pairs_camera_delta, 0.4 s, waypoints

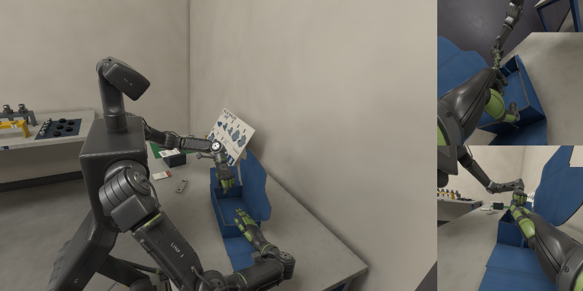R 66 362 904, -67 38 64, 0 -86 51, 30, tips 56 104 74, 27 144 96, 4 153 102, -18 145 97, -40 123 84. L 18 224 1087, 3 98 18, -29 -16 94, 28, tips 17 -18 107, 16 -78 107, 6 -43 74, -10 -40 66, -22 -39 60. Base. Camera 1569, 5 -89 -45

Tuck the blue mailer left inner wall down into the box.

R: position x=+5 y=+17 z=+11 rotation rx=+3.1 ry=+4.1 rz=-7.3 grip=+1 thumb thumb_x=+0 thumb_y=+0 thumb_z=+0 index index_x=+0 index_y=+0 index_z=+0 middle middle_x=+0 middle_y=-1 middle_z=+0 ring ring_x=+0 ring_y=+0 ring_z=+0 little little_x=-4 little_y=-5 little_z=+5 | L: position x=-1 y=+5 z=+4 rotation rx=-0.4 ry=+0.2 rz=-0.1 grip=+4 thumb thumb_x=-3 thumb_y=+4 thumb_z=+0 index index_x=-1 index_y=+0 index_z=+0 middle middle_x=-1 middle_y=-1 middle_z=+0 ring ring_x=+0 ring_y=+0 ring_z=+0 little little_x=+1 little_y=+0 little_z=-1 | base forward=+0 left=+0 turn_left=+0.0
